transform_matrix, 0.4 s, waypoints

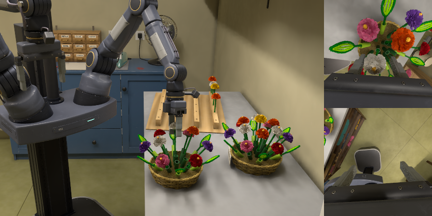R 390 -217 1203, 0 0 -100, 0 -100 0, 110. L 535 206 954, 25 -21 -95, 87 -39 31, 62. Base. Camera 1312 -612 1512, -67 64 -38, 69 73 2
right matrix: 1.000 -0.002 -0.002 0.390 -0.002 -1.000 0.000 -0.217 -0.002 0.000 -1.000 1.203; gripper: 0.110
left matrix: 0.435 0.866 0.246 0.535 0.897 -0.391 -0.207 0.206 -0.083 0.311 -0.947 0.954; gripper: 0.062
base: 0.000 0.000 0.000

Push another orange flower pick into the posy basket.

right matrix: 1.000 -0.002 -0.002 0.390 -0.002 -1.000 0.000 -0.217 -0.002 0.000 -1.000 1.204
left matrix: 0.427 0.869 0.250 0.516 0.900 -0.384 -0.204 0.234 -0.081 0.313 -0.946 1.003
